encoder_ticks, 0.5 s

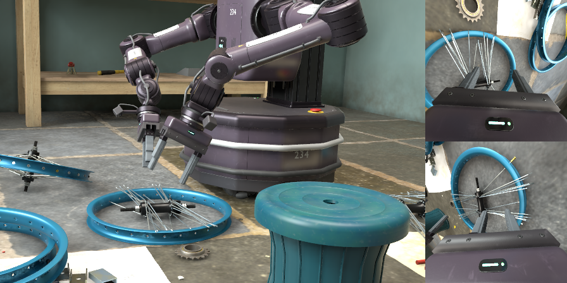R joints 68 20 -95 98 -47 -21 -17, 418 109 123, 15 48 -86, -11 -86 -50, 38. L joints 68 86 -93 120 -43 -26 18, 443 350 150, 45 -1 -90, 89 -8 44, 75. Torso joints 26. Camera 858 1514 456, -41 -90 -18, -91 41 4
2818,2280,968,3166,1510,1804,1855,38,2817,3031,993,3416,1556,1757,2251,75,26

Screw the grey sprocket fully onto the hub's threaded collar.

2776,2069,934,2949,1559,1794,1841,38,2788,3182,924,3403,1782,1817,2529,75,26
